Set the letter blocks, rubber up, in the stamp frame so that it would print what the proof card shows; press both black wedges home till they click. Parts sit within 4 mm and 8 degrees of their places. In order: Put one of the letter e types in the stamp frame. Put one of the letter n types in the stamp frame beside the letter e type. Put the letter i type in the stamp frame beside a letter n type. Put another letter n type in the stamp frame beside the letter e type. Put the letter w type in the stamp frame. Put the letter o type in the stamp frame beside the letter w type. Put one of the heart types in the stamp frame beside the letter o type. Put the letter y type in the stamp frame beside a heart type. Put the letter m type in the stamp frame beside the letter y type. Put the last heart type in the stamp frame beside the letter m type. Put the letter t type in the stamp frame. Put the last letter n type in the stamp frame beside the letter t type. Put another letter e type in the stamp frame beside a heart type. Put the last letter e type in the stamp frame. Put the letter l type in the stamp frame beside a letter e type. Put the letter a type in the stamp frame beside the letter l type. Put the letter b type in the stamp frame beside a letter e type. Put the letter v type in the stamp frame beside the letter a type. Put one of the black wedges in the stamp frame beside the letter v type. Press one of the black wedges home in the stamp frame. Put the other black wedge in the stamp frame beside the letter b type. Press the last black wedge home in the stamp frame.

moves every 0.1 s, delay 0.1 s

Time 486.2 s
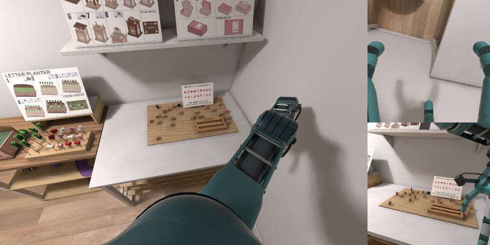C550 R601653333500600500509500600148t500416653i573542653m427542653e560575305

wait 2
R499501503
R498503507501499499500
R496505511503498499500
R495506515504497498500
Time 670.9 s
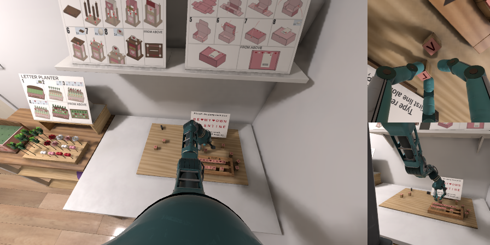C550 R531702371505599511401506492025t500482652i522513652m483510653e506630299

R500491500
R501481500500501500500
R504469500501509502500
R509462500502520505500
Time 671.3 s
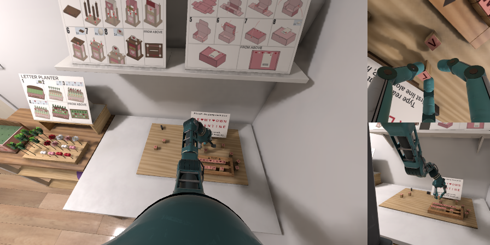C550 R532692371504599512400504501025t500482652i522513652m483510653e506631298

R516468500504534509500
R520481499506544512500
R522492498508549513500
R521498498509549512500
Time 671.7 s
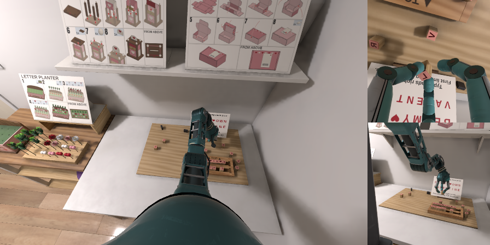C550 R539685370498598520417487554025t500482652i522513652m483510653e513625303

R520502497509549510500
R520503497509549509500
R519504496510549509500
R518505496510549508500
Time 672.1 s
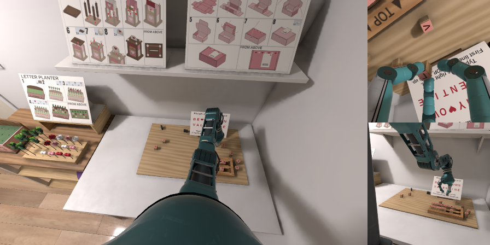C550 R548686369506593535485466593025t500482652i522513652m483510653e521623303

R518505494508550509500
R517504492507549510500
R516503489506549510500
R514501487504549511500
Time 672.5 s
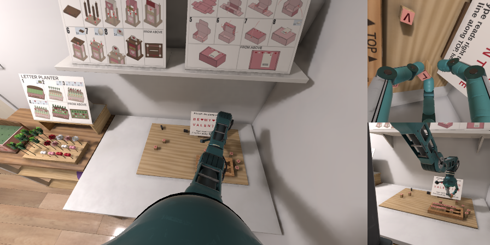C550 R555688366519592536547460578025t500482652i522513652m483510653e526625299

R513498483501550513500
R513496479499549514500
R513495476498549515500
R512494473497549515500
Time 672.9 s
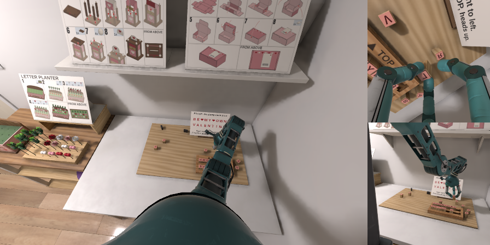C550 R560686358521596520594475523025t500482652i522513652m483510653e531628293

R512494469496548515500
R512494466496548515500
R510495463496549515500
R509497462497549514500
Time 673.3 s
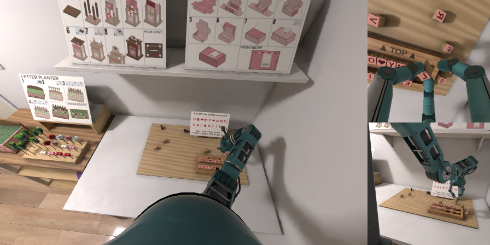C550 R565684343507600503589496454025t500482652i522513652m483510653e535634282

R508503461498549514500
R506509463500546514500
R501519474500532510500
R497526488500515504500
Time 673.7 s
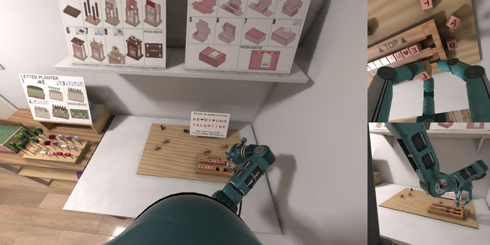C550 R566689328488599504542509410025t500482652i522513652m483510653e531642268

R496523497500505501500
R498514500
R499507500
hold
